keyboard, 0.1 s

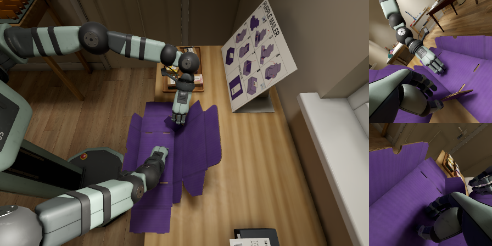R -99 681 206, 0 100 1, 17 -1 99, 29, tips 13 20 104, 18 62 106, 4 61 105, -10 61 102. L -29 594 351, -9 100 -4, 15 5 99, 19, tips 12 -24 105, 19 -55 105, 3 -55 106, -10 -55 102. Base. Camera 1476, 0 88 48, 100 0 0

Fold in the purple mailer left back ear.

R> w1 z3 L> z20 thumb 0 4 0 index -1 -3 -1 middle 0 -3 0 ring 0 -4 0
